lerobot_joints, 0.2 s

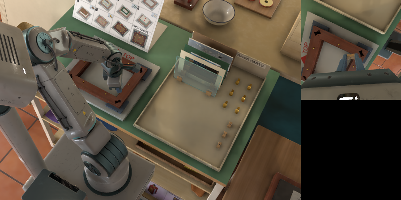R joints -84 38 -65 135 54 34 40, 390 159 95, 12 -7 -99, -87 -49 -7, 22. Torso joints 582. Base. Camera -280 -302 1319, 47 23 -85, 49 -87 4
{"j1.pos": -84.1, "j2.pos": 38.0, "j3.pos": -64.6, "j4.pos": 134.8, "j5.pos": 54.3, "j6.pos": 34.0, "j7.pos": 39.7, "grip.pos": 20, "t1.pos": 581.5, "forward.pos": 0.0, "left.pos": 0.0, "turn_left.pos": 0.0}

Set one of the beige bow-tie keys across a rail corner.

{"j1.pos": -91.2, "j2.pos": 41.3, "j3.pos": -63.8, "j4.pos": 129.6, "j5.pos": 53.2, "j6.pos": 36.7, "j7.pos": 46.8, "grip.pos": 12, "t1.pos": 581.7, "forward.pos": 0.0, "left.pos": 0.0, "turn_left.pos": 0.0}
